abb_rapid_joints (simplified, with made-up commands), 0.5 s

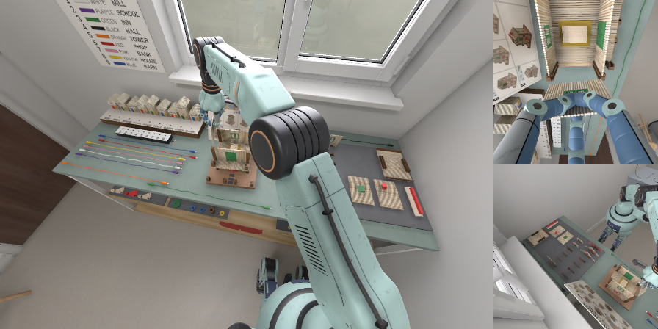R joints -40 48 41 0 80 -114, 495 453 1020, -1 13 -99, -90 43 7, 0, tips 0 -7 146, 6 1 145, -8 6 147. Torso joints 244. Base. Camera 43 224 1478, 53 11 -84, 21 -98 0
MoveAbsJ [-40.3,48.3,40.6,0.2,79.9,-114.3], v10, fine, tool0;
g_MoveTo 0.0;
Set_thumb [0.0,-6.9,146.0];
Set_index [6.1,1.2,145.0];
Set_middle [-7.9,5.8,147.0];
Set_torso [243.8];
Set_base [0.0,0.0,0.0];

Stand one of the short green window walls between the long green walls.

MoveAbsJ [-41.0,51.9,34.8,-1.6,84.3,-108.8], v50, fine, tool0;
g_MoveTo 23.4;
Set_thumb [0.0,13.2,133.0];
Set_index [-19.5,-11.1,124.5];
Set_middle [20.2,-11.9,124.3];
Set_base [0.1,0.1,0.0];
